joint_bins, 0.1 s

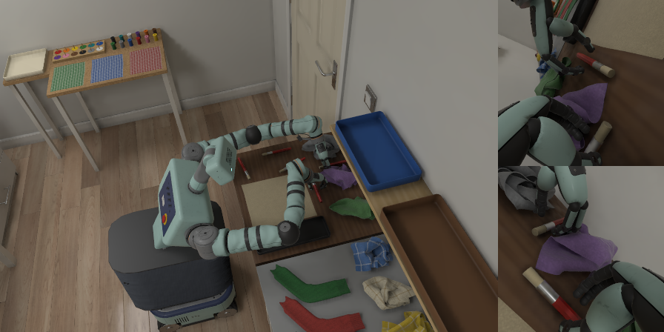R joints 124 46 -75 90 94 -98 103, 694 -24 783, 0 0 -100, 100 0 0, 30, tips 13 18 104, 18 60 105, 3 60 105. L joints 109 40 -39 50 119 -96 -37, 777 92 785, 28 0 -96, 1 100 0, 26, tips 12 -20 104, 18 -59 105, 4 -58 105. Torso joints 11. Base. Camera 284 -1055 2262, 8 64 -76, 97 -22 -9

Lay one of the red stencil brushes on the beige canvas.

127 128 128 128 127 129 128 94 128 128 128 128 128 128 128 128 128 127 128 128 128 127 129 127 81 128 128 128 128 128 128 128 128 128 128 128 128 128
